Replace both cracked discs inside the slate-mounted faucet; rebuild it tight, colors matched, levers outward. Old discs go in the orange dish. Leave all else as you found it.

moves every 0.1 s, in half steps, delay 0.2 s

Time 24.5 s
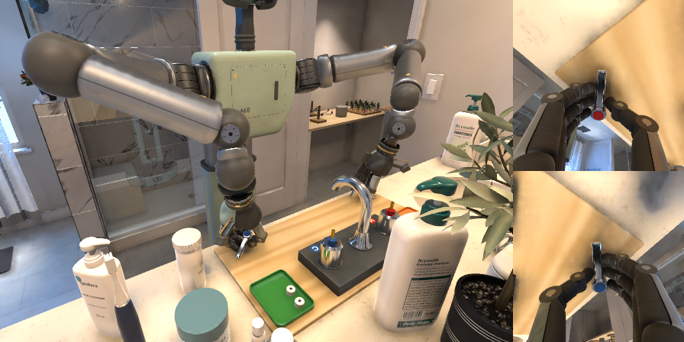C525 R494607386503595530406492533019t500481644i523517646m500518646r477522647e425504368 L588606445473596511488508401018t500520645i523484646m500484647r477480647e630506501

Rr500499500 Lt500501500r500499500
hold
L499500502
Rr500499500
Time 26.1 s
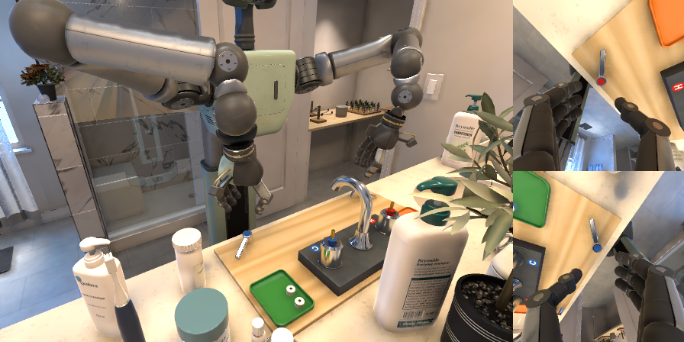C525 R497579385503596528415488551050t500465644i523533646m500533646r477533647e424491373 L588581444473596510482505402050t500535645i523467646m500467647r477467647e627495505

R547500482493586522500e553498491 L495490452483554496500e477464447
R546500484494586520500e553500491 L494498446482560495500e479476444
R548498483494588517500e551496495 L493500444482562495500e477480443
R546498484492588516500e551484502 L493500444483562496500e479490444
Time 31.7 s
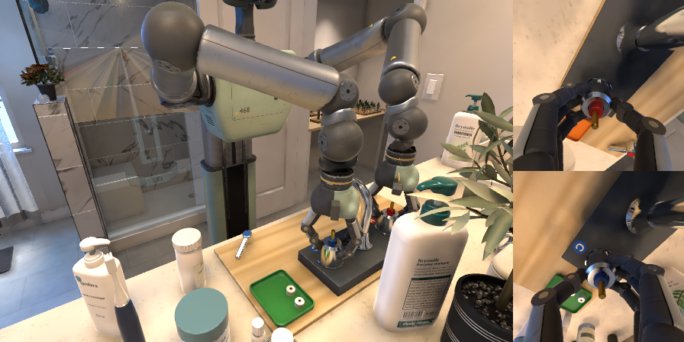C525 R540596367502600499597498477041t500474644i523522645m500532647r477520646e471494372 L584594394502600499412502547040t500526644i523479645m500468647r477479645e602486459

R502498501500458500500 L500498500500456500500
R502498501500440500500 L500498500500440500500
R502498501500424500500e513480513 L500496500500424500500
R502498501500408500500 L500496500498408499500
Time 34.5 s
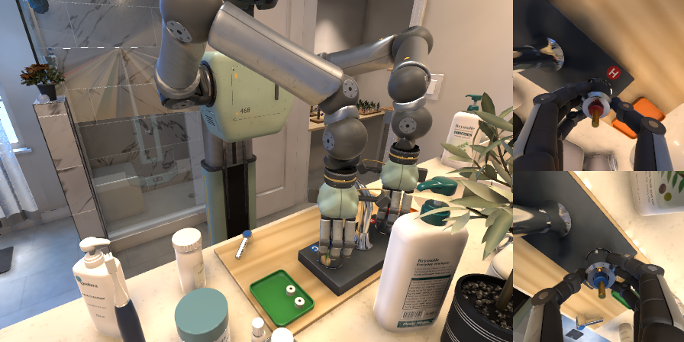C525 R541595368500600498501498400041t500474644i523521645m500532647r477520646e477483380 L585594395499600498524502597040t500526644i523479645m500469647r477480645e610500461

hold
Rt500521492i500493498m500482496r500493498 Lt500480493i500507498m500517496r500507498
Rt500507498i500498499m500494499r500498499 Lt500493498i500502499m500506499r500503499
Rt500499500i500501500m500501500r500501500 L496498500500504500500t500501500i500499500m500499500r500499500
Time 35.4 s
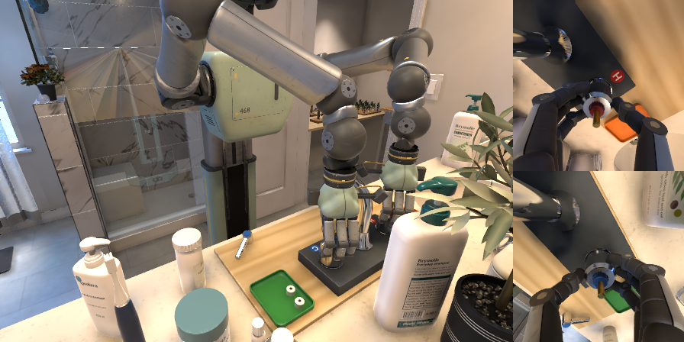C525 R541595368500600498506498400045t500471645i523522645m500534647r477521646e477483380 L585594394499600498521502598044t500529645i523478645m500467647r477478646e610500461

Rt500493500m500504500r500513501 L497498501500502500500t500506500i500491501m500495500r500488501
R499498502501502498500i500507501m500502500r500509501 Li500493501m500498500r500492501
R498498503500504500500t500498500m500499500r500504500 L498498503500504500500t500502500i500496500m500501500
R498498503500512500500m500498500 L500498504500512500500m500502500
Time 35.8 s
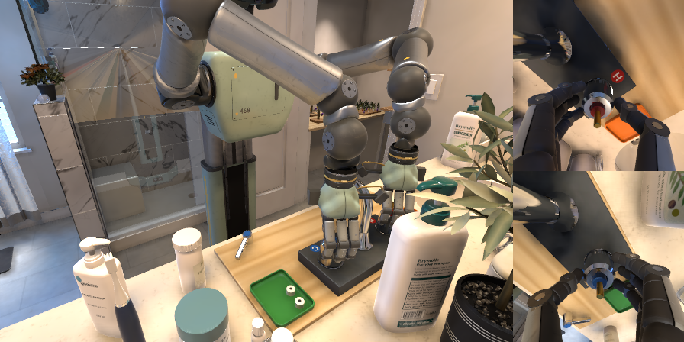C525 R542595367500600498504498400055t500466645i523531646m500538647r477532647e477483379 L585594394499600498522502598054t500534645i523470646m500462647r477468647e610500461

R499498502500526500500m500497500 L501498503500526500500m500503500
R499498502500558500500m500497500 L499498502500558500500m500503500e488484492
R499500502500590500500m500497500 L499498502500590500500
R499500502501606498500 L500498500500606500500m500502500
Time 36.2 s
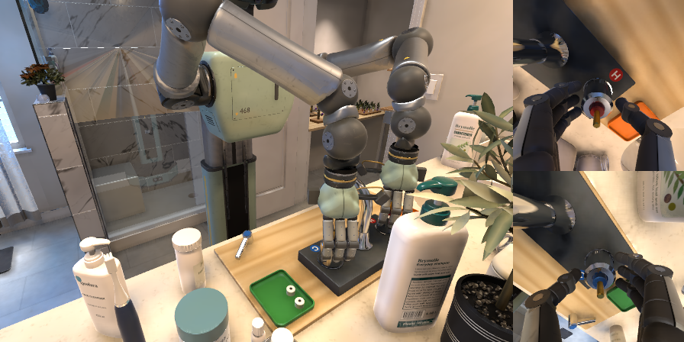C525 R542595367500600498488498401054t500465645i523533647m500536647r477534646e476484378 L585594394499600498537502593053t500535645i523467646m500464647r477467647e610498461

R498500499500608500500 L500500500502608501500e482478491
R498498499500606500500 L500498500500606500500
R499498502500608500500 L499498502500608500500
R499498502500608500500 L497498501501608503500e479478489
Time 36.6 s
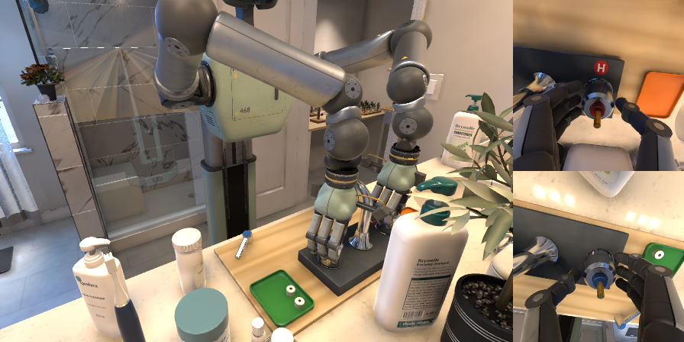C525 R542595367498600499422498438052t500465645i523533647m500534647r477534646e475491375 L585594394498600500592502540051t500535645i523467646m500466647r477467647e607492460

R499498502500608500500 L500498500502608501500
R500498500500606500500 L499498502500606500500e488494490
R498500499501608498500e498522492 L497498501499608502500e497506493
R497500501501608498500e499508497 L497498501499608502500e495504492
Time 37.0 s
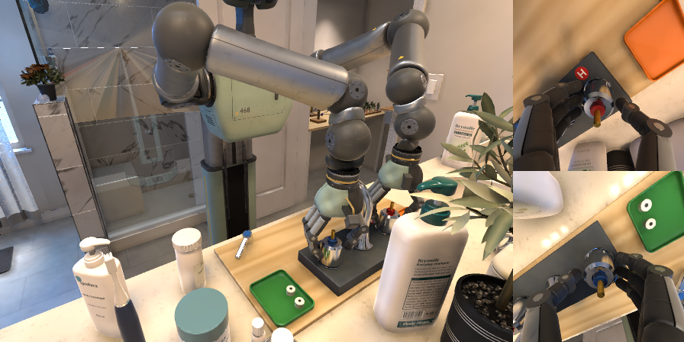C525 R542595367498600500401498514052t500465645i523533647m500534647r477534646e474497372 L585594394499600501592502461051t500535645i523467646m500466647r477467647e603488459

R497500501500608500500 L497498501500608500500e495506492
R499498502500608500500e503504499 L496498502500608500500
R496498502502606501500 L496498502500608500500e494502494
R496496502500606500500e500502500 L499496502500608500500
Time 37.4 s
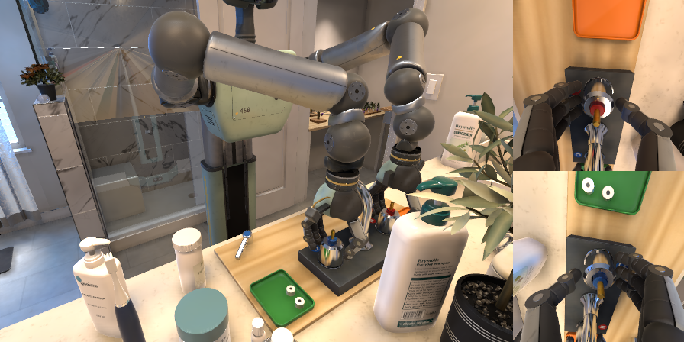C525 R542595367499600501443499582052t500465645i523533647m500534647r477534646e472498371 L585594394500600502534502406051t500535645i523467646m500466647r477467647e602488458

R496500502500608500500e498502499 L498500503502606501500e501506498
R496498502500608500500e499506497 L498498503501608503500
R497498501500608500500e498504499 L498500503501608503500e501504498
R498498503501608498500 L498498503500606500500e503508499
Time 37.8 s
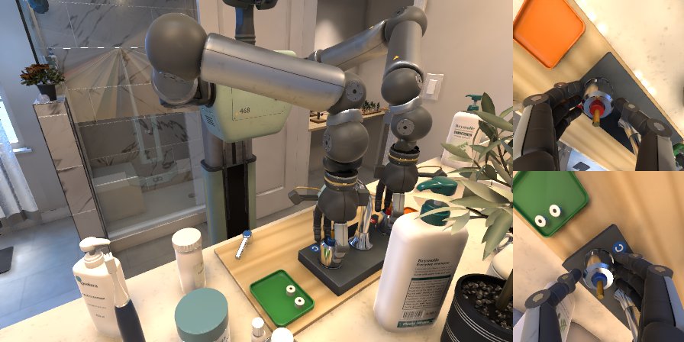C525 R541595367500600501520499598052t500465645i523533647m500534647r477534646e471499371 L585594394501600502455502411051t500535645i523467646m500466647r477467647e602488458

R498498503501608498500e500502500 L500500504500606500500e503506499
R498500503502608501500 L498498503499608502500e503504499
R498498503502608501500e504500500 L498498503499610502500
R497500505500608500500e503500502 L500498504500608500500e492490497
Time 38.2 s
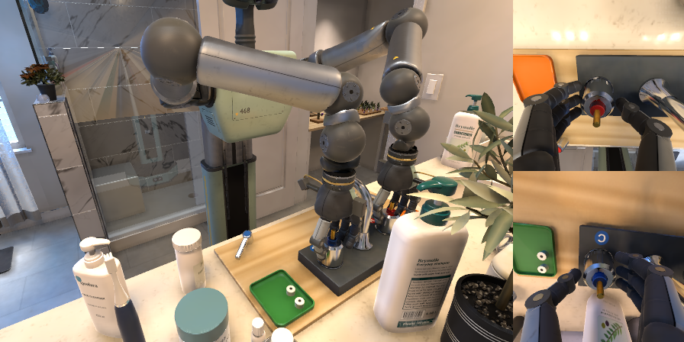C525 R541595367502600501585498552052t500465645i523533647m500534647r477534646e470499370 L585594394502600500404502471051t500535645i523467646m500466647r477467647e603488458

R500498504500600500500e502500501 L500498504500598500500
R498498503500562500500 L498498503500562500500
R499498502500522500500 L499498502500522500500
hold
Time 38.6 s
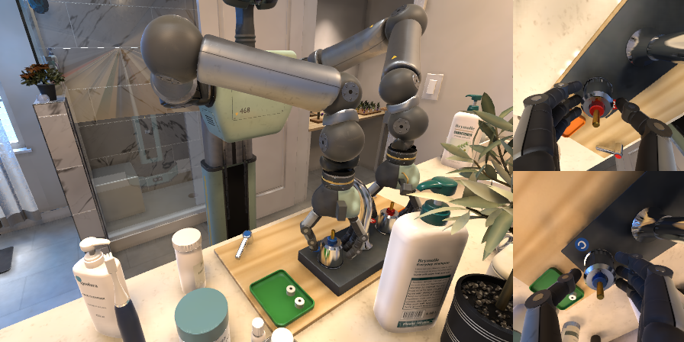C525 R541595367501600500598498480052t500465645i523533647m500534647r477534646e470499370 L585594394502600499410502544051t500535645i523467646m500466647r477467647e601485459

hold
hold
hold
Rt500503500i500497500m500496500r500497500 Lt500497501i500503501m500504500r500504500
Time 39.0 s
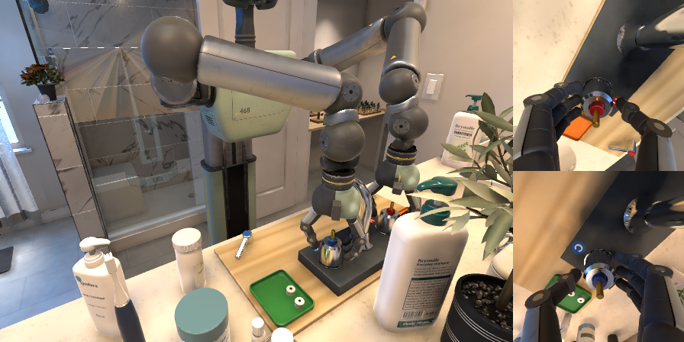C525 R541595367501600500597499476052t500465645i523533647m500534647r477534646e470499370 L585594394502600499412502548051t500535645i523467646m500466647r477467647e601485459

R499498502500498500500t500505500i500495500m500495500r500495500 Lt500495501i500505501m500505500r500505500
Rm500495500 L499498502500498500500t500495500i500505500m500505500r500505500
R498498503500496500500t500505500i500495500m500500499r500495500 L499498502500496500500t500495500i500506500m500500499r500505500
R496498502500488500500t500505500i500495500m500501500r500495500 L498498503500488500500t500497500i500501500m500501500r500501500
R496498502498474499500t500501500i500499500m500499500r500499500 L496498502500474500500t500492498i500504499m500505499r500503499
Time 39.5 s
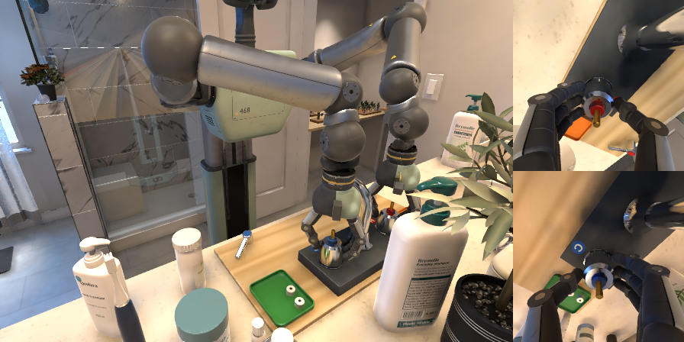C525 R541595367501600500598499478045t500469645i523528647m500531647r477529647e470499370 L585594394501600499412502547044t500531645i523472647m500469647r477472647e601485459

R499498502498442499500t500509498i500496499m500491499r500496499e507484507 L497498501500442500500t500484495i500508498m500511498r500508498
R500498500500410500500t500519494i500492498m500485497r500492498 L499498502500410500500t500477492i500512497m500516497r500511497
R500498500500394500500t500524491i500489497m500483496r500489497 L500498500498394499500t500481494i500508498r500508498
R502498501500392500500t500520493i500493498m500484496r500493498e513476513 L502498501499392497500t500481494i500508498m500518496r500506499
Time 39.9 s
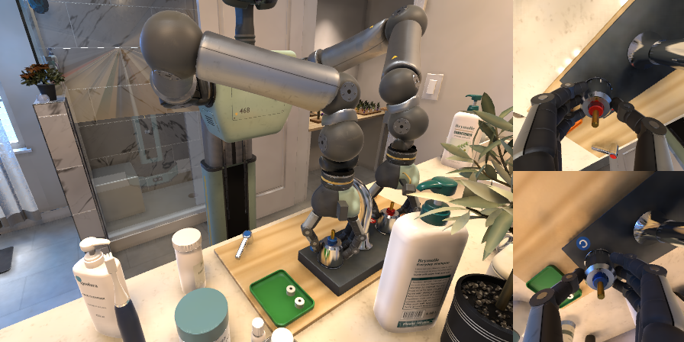C525 R541596367502600500598498520041t500472644i523523646m500531647r477524646e470496371 L584594394501600500400501506041t500527644i523478646m500468647r477478645e603488459

R502498501498390499500i500493498m500482496r500493498 L502498501501392498500t500484495i500506498m500517496r500504499
R502496504498392499500t500517495i500494499r500494499 L502498501500392500500t500486496i500505499m500515497r500503500
R502498504499392502500t500516495i500495499m500483496r500495499e523478517 L501498503498392499500t500487496i500504499m500514497
R502498504499390502500t500515496i500496499m500484497r500496499e522484514 L501498503498390499500t500488497i500503499r500502500
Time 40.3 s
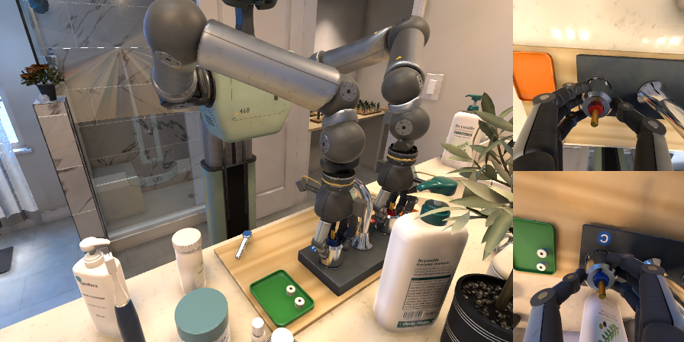C525 R541595366501600502553498585041t500473644i523521645m500531647r477522645e472491374 L585594393501600501427502432041t500527644i523478646m500468647r477479646e606494458

R502498504498392499500t500514496i500497499m500485497r500497499 L501498506500392500500t500489497e500510496
R501498506498394499500t500513496i500498499m500486497r500498499e511500505 L500498504501394498500t500490497m500513497r500501499e496502495
R501498506500392500500t500513497r500498500e512506503 L500498504501394498500i500502500m500512498e496500495
R500498504500390500500t500512497i500498500m500487498e512508500 L500498504500392500500e499502497
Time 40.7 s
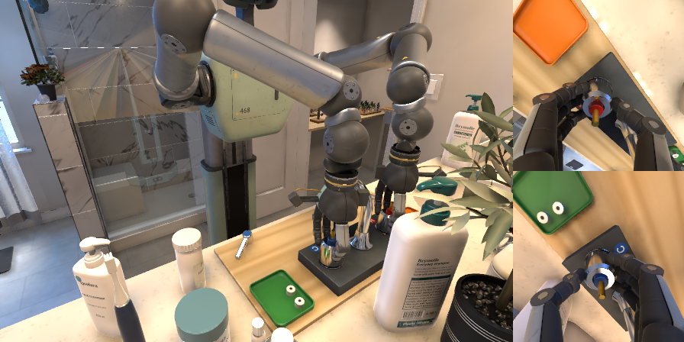C525 R541595366500600501475499597041t500472645i523521645m500531647r477521645e475488376 L585594393500600502500502400041t500528645i523478646m500469647r477479646e607497458

R501498506498392499500e511504502 L498498506500392500500e503508499
R498498506498392499500i500498500e511504502 L498498506501390498500e501504498
R498498506499392502500e509506501 L498498506501390498500
R498498506500390500500t500511497m500488497r500499499 L497498505500392500500e500502500
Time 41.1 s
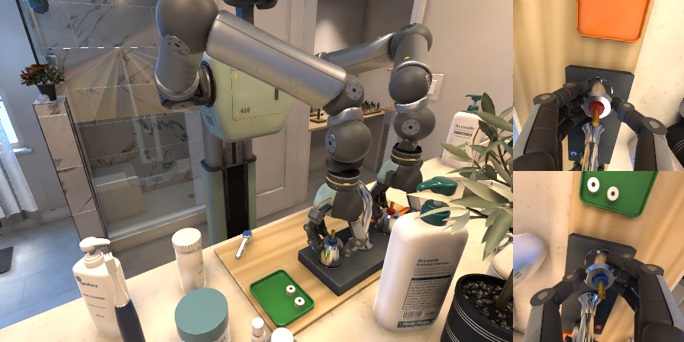C525 R542595367499600501412498548041t500472645i523521646m500531647r477522646e476488377 L586594393499600501573502431041t500528645i523479646m500469647r477479645e608497459

R498498506500390500500i500499499e506502502 L497498505500392500500
R497498505498392499500i500499500m500489498 L497498505499392497500e501504498
R497498505498390499500e499506497 L497498505501390498500e502504501
R497498505498392499500m500488498r500499500e499510497 L497498505500392500500e504506500
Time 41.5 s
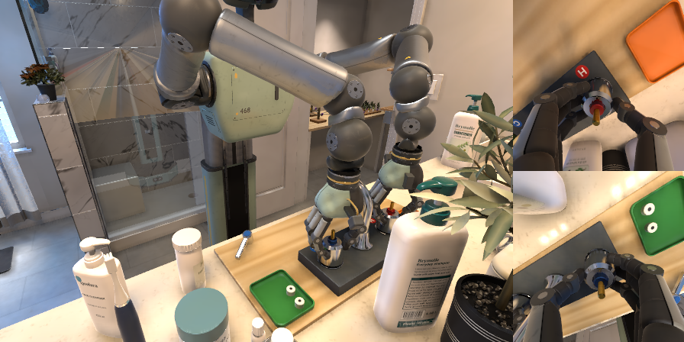C525 R542595367498600500405498468041t500472645i523521646m500531647r477522645e477486377 L586594394499600500600501506041t500528645i523479646m500469647r477479645e609498460

R495498504500392500500i500498499e498508496 L495498504500390500500e500502500
R495498504500392500500 L495498504498392499500
R496498502500392500500 L495498504499394497500e498500496
R496498502500398500500 L495498504500400500500e494496494
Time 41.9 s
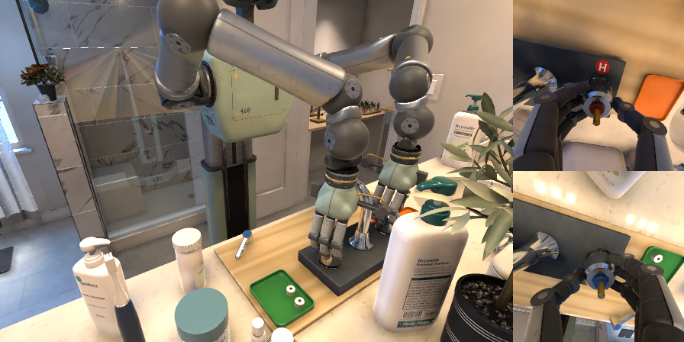C525 R542595367499600498458498409041t500472645i523521646m500531647r477522645e476486377 L586594394499600499564502577041t500528645i523479646m500469647r477479645e610499461

R496498502500436500500 L496498502500436500500
L496498502
L496498502500496500500
hold
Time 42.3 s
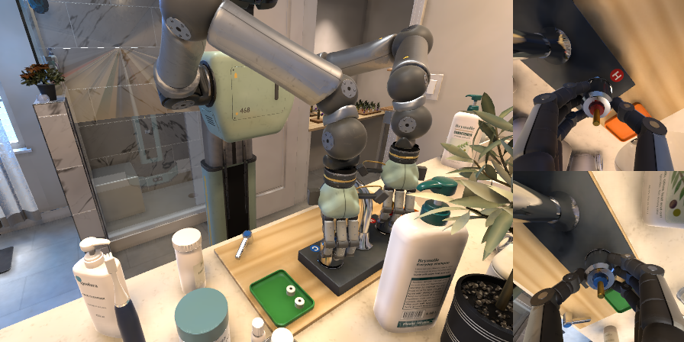C525 R541595368500600498506498400041t500472645i523521646m500531647r477522646e477483379 L585594394499600498520502598041t500528645i523479646m500469647r477478645e610498461

hold
Rt500508498m500490498 Lt500491498m500509498r500500501
Rt500503500i500499500m500497500r500499500 L496498502500502500500t500497500i500501500m500503500r500500501
Rt500499500i500501500m500501500r500501500 Lt500501500i500499500m500499500r500500499
R497498501500504500500 L497498501500504500500r500499499
R497500501500512500500t500499500i500501500m500501500r500501500 L497500501500512500500t500501500i500499500
R497500501500526500500t500499500i500502500m500501500r500502500 L497498501500526500500t500501500i500499500m500499500r500498500
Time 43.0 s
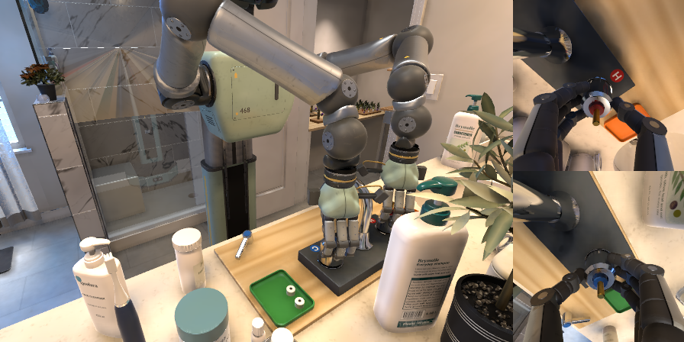C525 R541595368500600498505498400044t500471645i523522646m500533647r477523646e476483379 L585594394499600498521502598044t500529645i523478646m500467647r477478645e610498461

R499498502500558500500t500497500i500504500m500503500r500504500 L499498502500560500500t500503500i500497500m500497500r500496501
R499498502500590500500t500494499i500509500m500505499r500508500 L500498500500590500500t500506500i500492500m500495500r500491501e485480493
R500498500500606500500t500494500i500509501m500503500r500508501 L500500500500604500500t500506500i500490500m500497500
R500500500500608500500t500497500m500500499 L500498500500608500500t500503500m500500499r500494501
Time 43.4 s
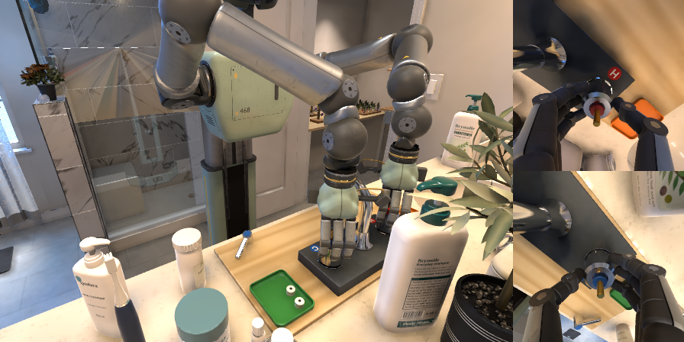C525 R541595368499600498473498404048t500469645i523525646m500535647r477526646e476486377 L585594394499600498551502586048t500531645i523476646m500466647r477475645e609496461

R499498502500608500500m500498500 L499498502500610500500m500502499
R499498502500608500500m500497500r500502500 L500498500500608500500m500502499e479476489
R500498500500608500500i500501500 L499498502502608501500r500499500
R499498502500608500500 L500498500500608500500m500501500e485490490
